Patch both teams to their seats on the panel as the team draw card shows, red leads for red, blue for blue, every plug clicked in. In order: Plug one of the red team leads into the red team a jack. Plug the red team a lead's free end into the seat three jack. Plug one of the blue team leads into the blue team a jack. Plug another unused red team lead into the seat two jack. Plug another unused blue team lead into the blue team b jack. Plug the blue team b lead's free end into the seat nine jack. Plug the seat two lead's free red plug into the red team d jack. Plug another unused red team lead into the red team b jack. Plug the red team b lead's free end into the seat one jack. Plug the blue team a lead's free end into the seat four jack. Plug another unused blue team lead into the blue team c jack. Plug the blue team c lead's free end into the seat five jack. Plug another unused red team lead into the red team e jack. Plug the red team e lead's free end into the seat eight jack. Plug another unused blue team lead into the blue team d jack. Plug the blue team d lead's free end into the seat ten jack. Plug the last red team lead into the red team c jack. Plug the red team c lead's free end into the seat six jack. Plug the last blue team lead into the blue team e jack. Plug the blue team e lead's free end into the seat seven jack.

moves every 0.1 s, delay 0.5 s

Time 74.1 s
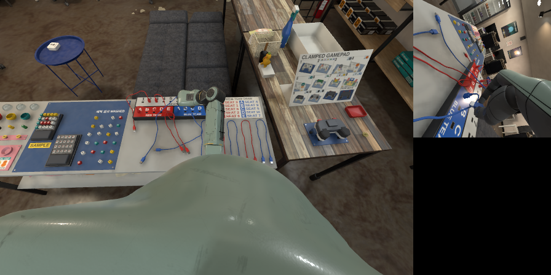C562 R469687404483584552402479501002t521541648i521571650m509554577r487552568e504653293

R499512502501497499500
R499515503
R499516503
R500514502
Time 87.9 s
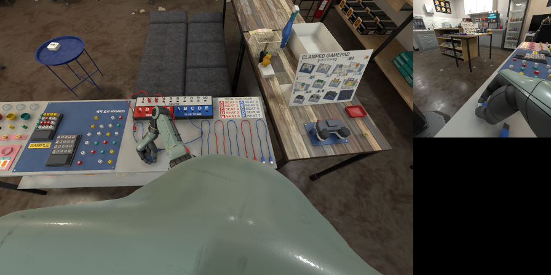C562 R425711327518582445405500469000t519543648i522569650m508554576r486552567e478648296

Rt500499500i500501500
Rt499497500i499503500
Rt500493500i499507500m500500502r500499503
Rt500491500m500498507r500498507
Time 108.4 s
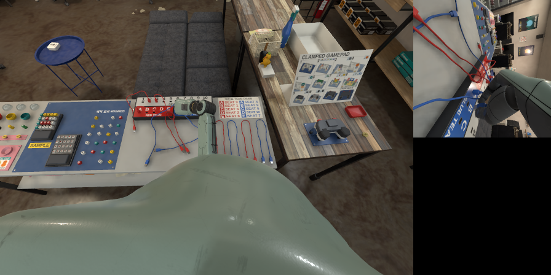C562 R468695402501574567400497504002t518542649i521570650m509554576r486551568e501658281

R481476482490501501500
R471481472486501502500t502508498i501491498
R465488465483502502500t503510497i502490497m500500499
R462494463480502502500t503512497i502488496r500500499
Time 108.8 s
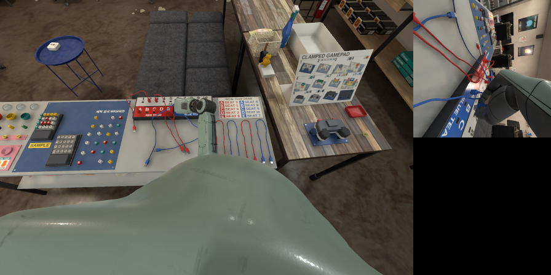C562 R468691402501575567400497504002t518541649i521570650m509554577r486551568e500658281

R461496462478502503500t502513496i502487495
R461497463478502503500t502515496i502486495
R461499463477502503500i502485495m500500499
R461501463475502503500
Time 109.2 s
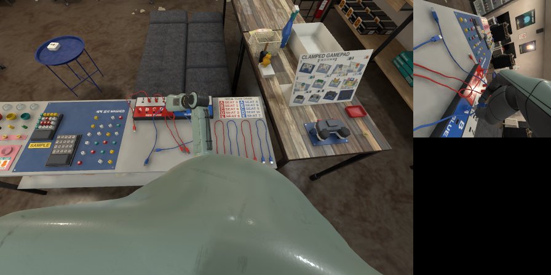C562 R458682391500585553400496506002t518542649i521570651m509554577r486551568e498658282

R461502463475502503500t503515495
R461503463476502503500
R461506463477502503500
R462509463477502503500
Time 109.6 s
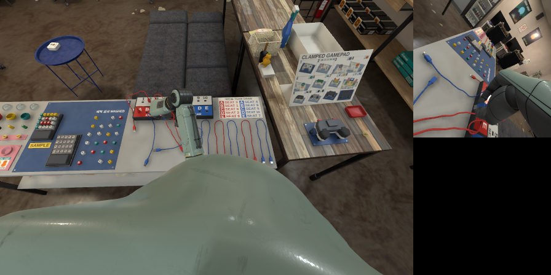C562 R441681374498597524401495512001t518542649i522570650m509554577r486551568e493657283

R463513464478502504500
R467522468480502504500
R472531473482502503500
R482537482486502502500
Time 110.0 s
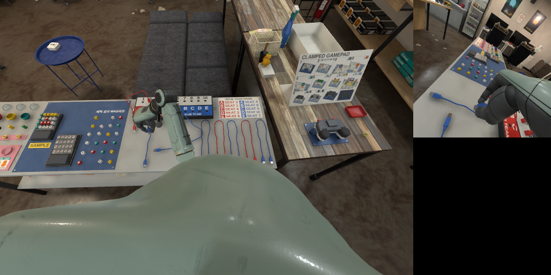C562 R423682355494599487401497517001t518542649i521570650m509554576r486551568e487655286

R491539492489502502500
R497536498493501502500
R500530500
R500522500500501500500
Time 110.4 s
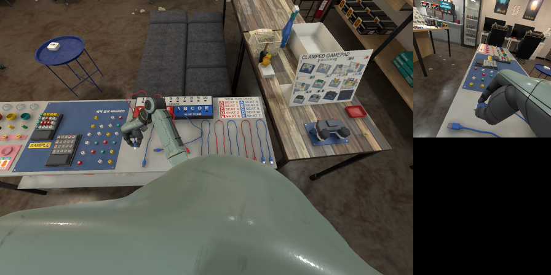C562 R406692338489588454402499521001t518542649i521570650m509554576r486551568e481654286

R500515500
R501508500t502513497i502487496
Rt502509498i501491498
Rt502510497i502490497
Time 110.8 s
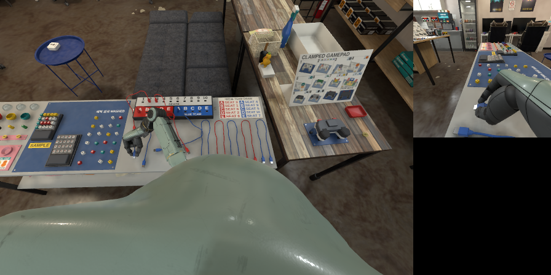C562 R403707335487582444402500522001t518542649i521570650m509554576r486551568e480653288

R500501500t502512496i502487496
Rt502514496i503486495
Rt502516496i502485495
hold
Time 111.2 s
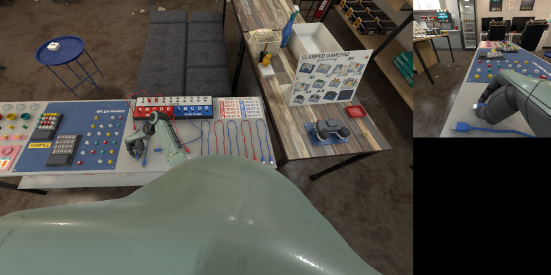C562 R403711335487582444403500522001t519542649i521570650m509554576r486551568e480652289

Rt501509497i500492497m499498503r500499503
Rt501499499i500502499m499499505r500497508
Rt500493499i499507499m499499512r500498508
Rt500493500i499507500r500499508
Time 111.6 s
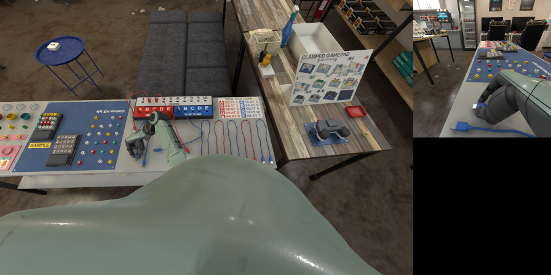C562 R403711335487582444403500523001t519542649i522569651m509554576r486551568e480652289

Rt500492500i499507500m500500507r500500508
Ri499503500m500500503r500500505
Rt500496501i499500500m500500503r500500502
Ri500499500r500500499
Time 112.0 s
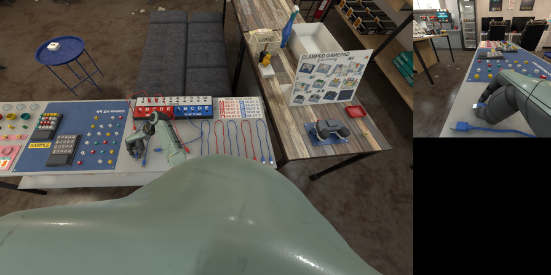C562 R403711335487582444403500523002t519541648i521572650m508553579r486549572e480652289

Rm500500501
hold
Rm500500499
Rt499500500
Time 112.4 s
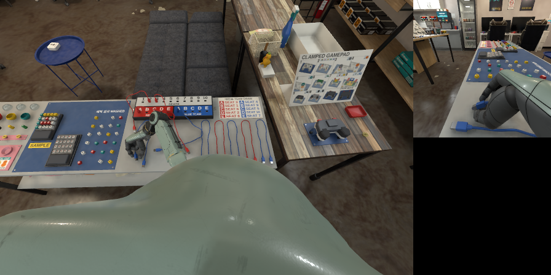C562 R403711335487582444403500522013t520534648i520579650m508552589r486549581e480652289

hold
R500499500
R500494500t499501500
R500488500
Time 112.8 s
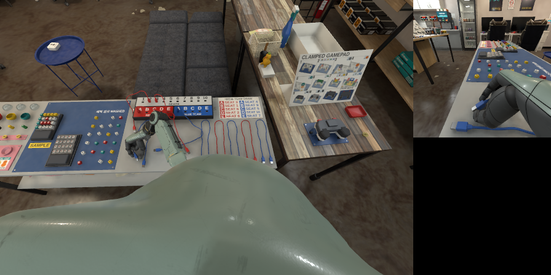C562 R404711335487582444403500522013t520533649i521578650m508552590r486549580e480652289

R500486500
R500488500
R500494500
R500498500i500499500
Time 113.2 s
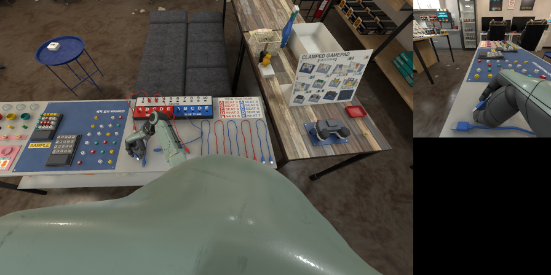C562 R404710335487582444403500522013t519533649i521578650m508552590r486549580e480652289

hold
Rt501501500
R500497501
R500488504502500500500
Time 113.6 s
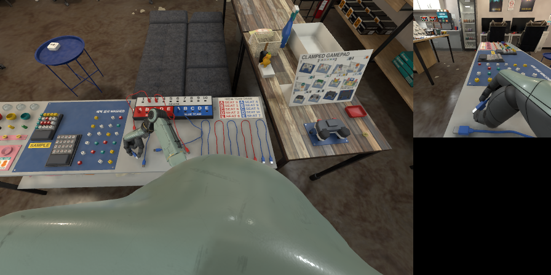C562 R403705335487582445403500522012t519534649i521578650m508552589r486549580e480653288

R500477508505500499500t500502499
R501469511509500498500
R501465514513500497500
R501466519515500497500
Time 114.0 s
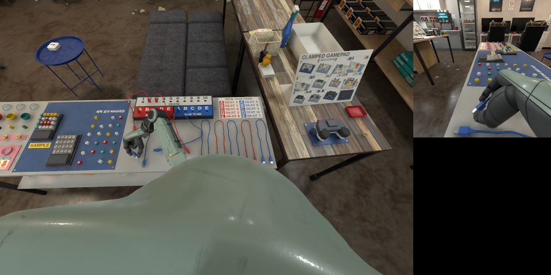C562 R404705335487582444403500522012t519534649i521578650m508552589r486549580e480653288

R501471524514500497500
R501481526512499497500i500498500
R501493524510499498500
R501505517506500498500
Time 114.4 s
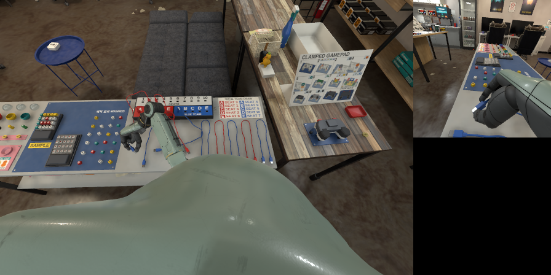C562 R404692341489589456403500523011t520535648i521578650m508552589r486549580e480653288

R501511510503500499500i500499499
R500508505
hold
hold
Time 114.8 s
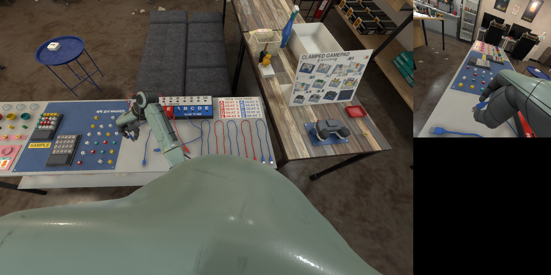C562 R405684351493596473403499522010t519535648i521577650m508552589r486549580e478651290

Rt500500501
Ri499500500
hold
Ri499501500
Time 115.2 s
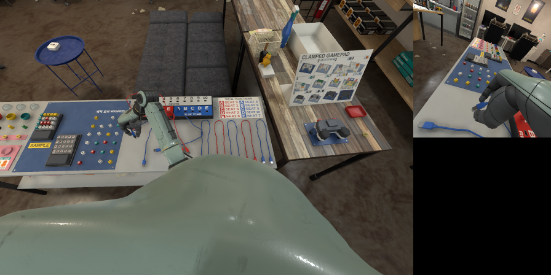C562 R405687355494597477402500522010t519535648i521576650m508552589r486549580e478650292

hold
R500501498t500501499
R499505491t500500499
R498510484
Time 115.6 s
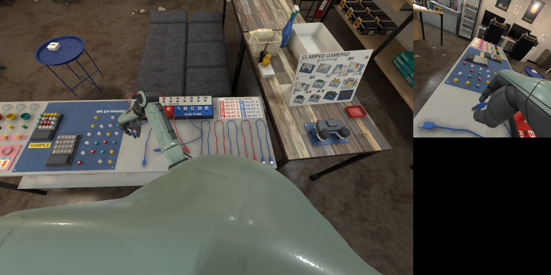C562 R405687355494597477402500522011t519535649i521577650m508552589r486549580e478650292

R498515477i499500501
R497518472
R497521469t500502500i500499500
R496523469t501508499i501492498m500500498r500500498
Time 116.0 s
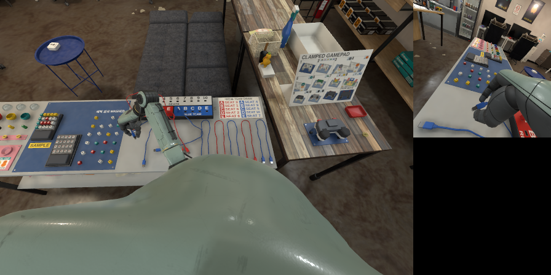C562 R405687354494597477402500522011t519535649i521577650m508552589r486549580e478650292

R497523472t501509498i501491497m500500496r500500496
R498521477t501506499i501495499
R498520484t500501500i500499500m500500496r500500496
R499519492i500501500m500500496r500500497
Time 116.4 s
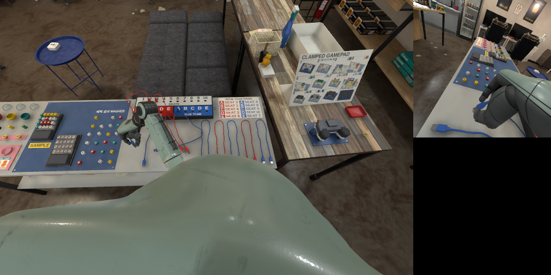C562 R403695344494597477402500522011t519535648i520578651m508552589r486549580e480655284

R500516497r500501497
R500510499i500501500m500500499r500501499
R500504500t500499500m500500501r500500501
Rm500500502r500500502
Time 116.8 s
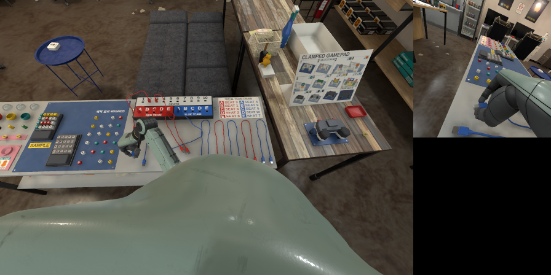C562 R402704332494597477402500522003t520540648i521572649m508552586r486549576e484659274

Rm500500502r500500502
Rt500497500i499502500m500500502r500500502
Rm500500502
R500500500m500500502
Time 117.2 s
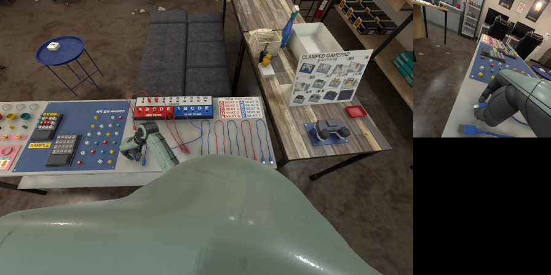C562 R402710331494597477402500522004t520540648i521574649m508553583r486549573e484659271

Rt500497500i500503500m500500502r500499502
Rt500494501i499506501m500500503r500499503
Rt500493501i499507501
Rm500500502r500500502
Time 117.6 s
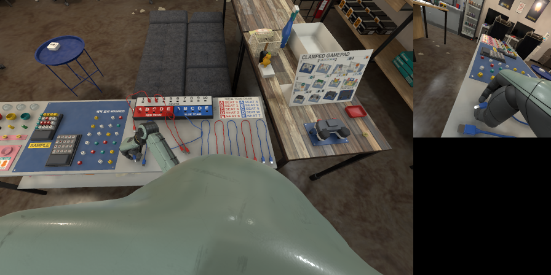C562 R402711331494597477402500522007t519538648i521575650m508552585r486549576e484659271

Rt500497500
hold
hold
hold
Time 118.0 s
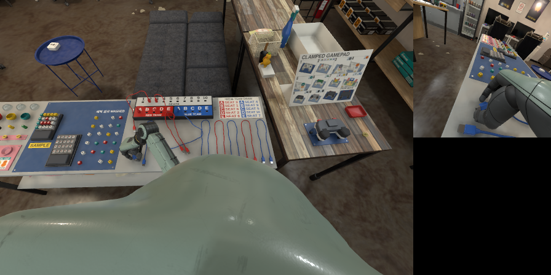C562 R402711331494597477402500522014t519533649i520579650m508552588r486548578e484659271

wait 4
R500499500
R500497500
R500492500
R500487500
R500483500
R500483500
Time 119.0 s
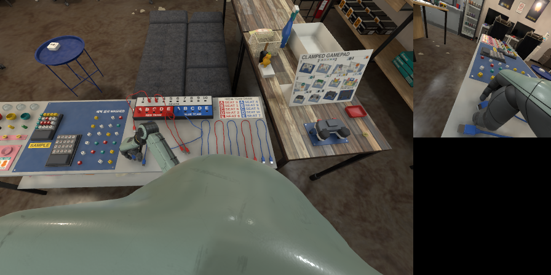C562 R402711331494597477402500522020t519529649i520583651m508552589r486548580e484659271

R500490500
hold
hold
R503489503500496500500t500502500i500497500
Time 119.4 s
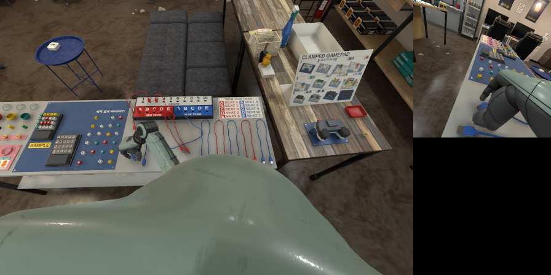C562 R402707331494597477402499522020t519529649i520583651m508552589r486548580e484659271

R506478505500490500500t500505500i500494500
R509477509500484500500t500504499i500495499
R511482511500480500500t501509498i502491498m500500498r500500498
R512493512499481499500t500502500i500499500m499500500r501500500
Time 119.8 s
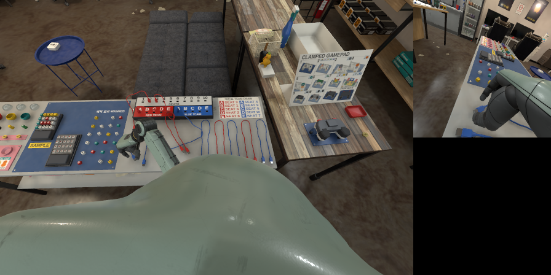C562 R402703331494597477402500522020t519529649i520583651m508552589r486548580e484659272

R512503511499484499500t500501500i500497500r501500500
R509511508500489500500t500504499i500494498m500500498r500500498
R505514505500494500500t500500501i500501500m500500501r499500501
R502509502t500499501
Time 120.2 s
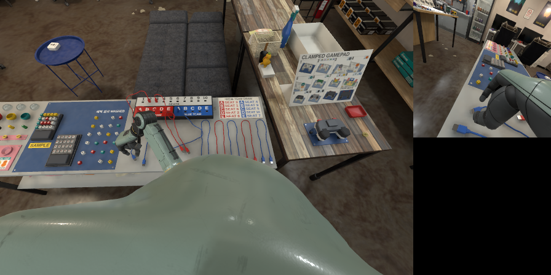C562 R404696333497597477400499508014t519532649i520578650m508552589r486548580e482657278

Rr500500502
hold
hold
R500500500500499500500
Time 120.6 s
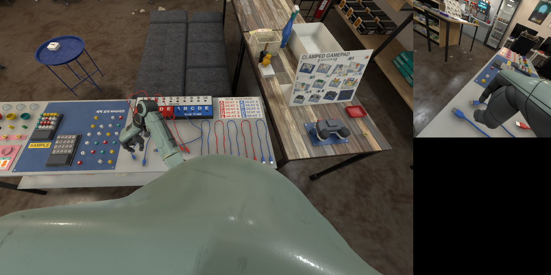C562 R410696337503597476401499484008t520536648i521574650m508552589r487548579e479653286

hold
R500500500
hold
R501501498499501500500
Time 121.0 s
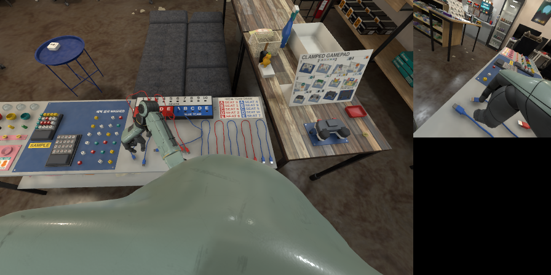C562 R410698338504597476402500482010t520535649i521576650m508552590r487548580e479653287

R504506492493501498500
R507511486486501497500
R508515485482501497500
R507517487481501496500
R505517492484501497500
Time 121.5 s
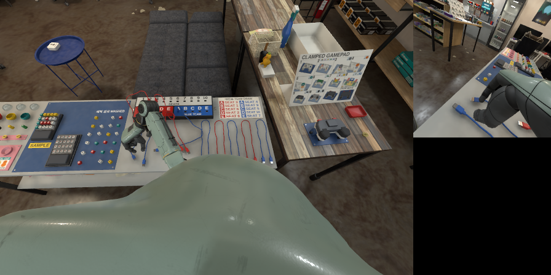C562 R410698338504597476402500481010t520535649i521576650m508552590r487548580e479653288

R502518496489500498500
R501516499495500499500
R500512500
R500506500
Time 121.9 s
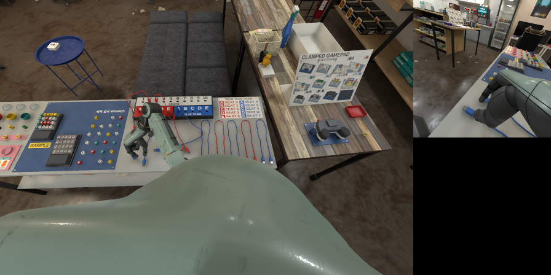C562 R413703332507591459401500483010t520535649i521576650m508552590r487548580e478652290

hold
Rt498500500
hold
Rt498503500i500499500
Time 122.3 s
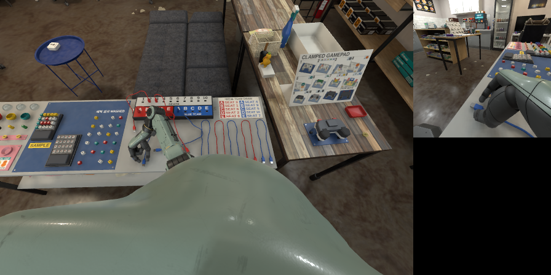C562 R414710329510582443401500483010t520535649i521576650m508552590r487548580e476648296

Rt498506500i500496500
hold
Rt498507499i500496500
Rt498507499i500495500
hold
Rt498503499i500498499
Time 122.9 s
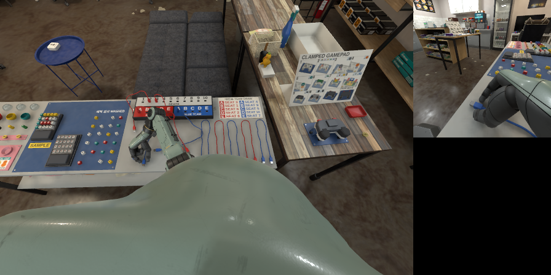C562 R414711329510582443401500483010t521535649i521576650m508552590r487548580e476648296

Rt499508497i501493497m500500498r500500498
Rt500513496i502488496m500499496r500500496
Rt500515495i502487496
Rm500500496r500500496
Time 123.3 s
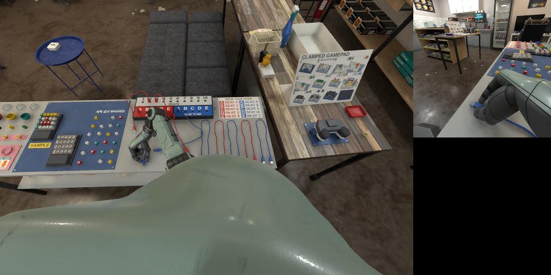C562 R414711329510582443401500483003t521540649i521572651m508552590r487548580e476648296

R500501499m500500496r500500497
Rr500500497
Rm500500496r500501497
hold
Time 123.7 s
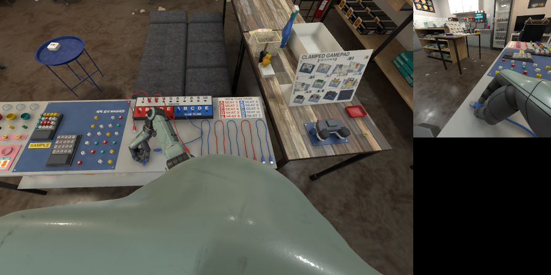C562 R414711329510582443401500483001t521541649i521571650m508552588r487548578e476648296

Rm500500496r500501497
hold
R500499500m500500496r500501497
R500492500
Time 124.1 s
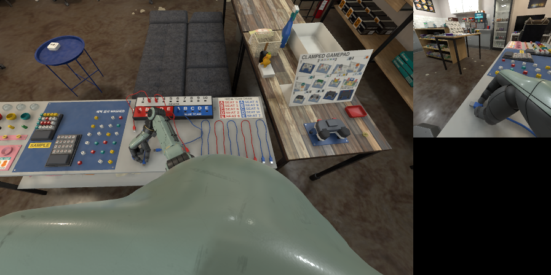C562 R414711329510582443401500483000t521542648i521570650m508552582r487549572e476648296

R500482500t501511497i502489496m500501498r500501498
R502472502503501501500t501507498i501493498m500502498r500501498
R506465506507502502500t501506499i501494498m500501499r500501499
R515465517511502503500t502508498i501492498
R523468528513503503500t502509497i502491497
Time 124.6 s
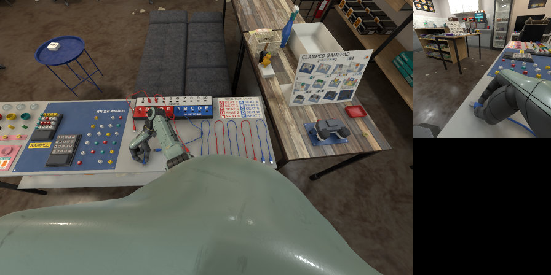C562 R414711329510582443401500483000t520542648i521570650m508552579r487550570e476648296

R529474536515504504500t502511497i502489497
R532480539517504504500t502512496i502488496
R533483540519504504500t502513496i502487495
R533486540520504505500
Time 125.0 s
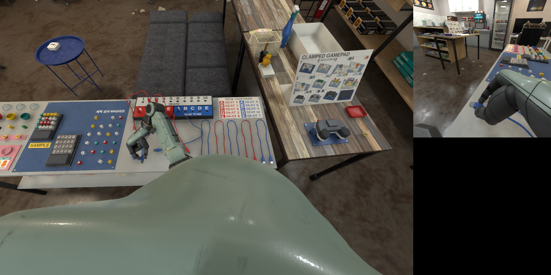C562 R415700330507585448401500485002t520542648i521571650m508554576r487551567e479650292

R533489540521504505500
R533491541521505504500
R533493541521505505500
R533495541521505505500
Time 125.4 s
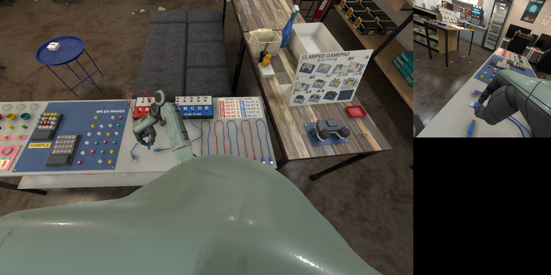C562 R427688346499595470401496491001t520542648i522571650m508554576r487551567e485652292

R533498542520505504500
R532501541519504504500
R531503540517504504500
R529505537515504503500
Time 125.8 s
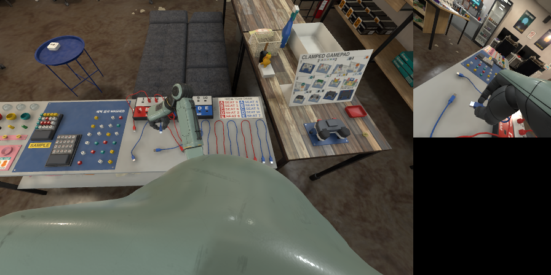C562 R442683366491600501400491496001t520542648i522570650m508554576r487551567e493654291

R524506532512503502500
R519507526509502502500
R513510518506502501500t503513496i501487496
R507513509504501501500
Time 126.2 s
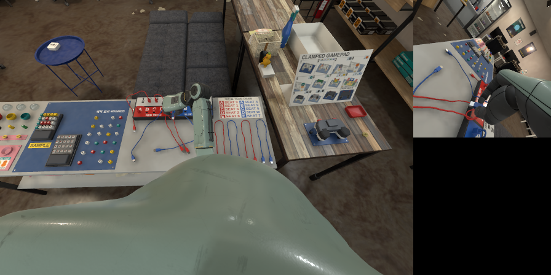C562 R456682385485594532401484499001t520542648i522570650m508554576r487551567e499654290

R503510503t503511497i501489497
Rt503507498i501493498m500501500
Rt502505499i501495499
Ri501494498m500500501r500500501
